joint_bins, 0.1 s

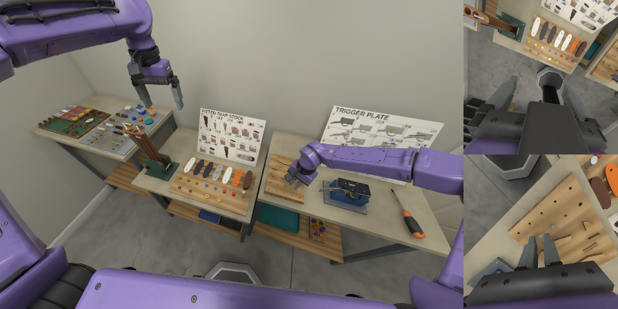R joints 113 44 42 103 84 67 -107, 494 -239 917, 0 0 -100, 68 73 0, 17. L joints 151 25 28 76 0 -105 52, 545 263 1257, 0 0 -100, 0 -100 0, 94. Torso joints 819. Base. Camera 127 7 1530, 64 6 -77, 9 -100 0

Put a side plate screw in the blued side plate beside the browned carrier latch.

125 127 128 127 127 126 129 46 128 128 128 128 128 128 128 255 128 128 128 128
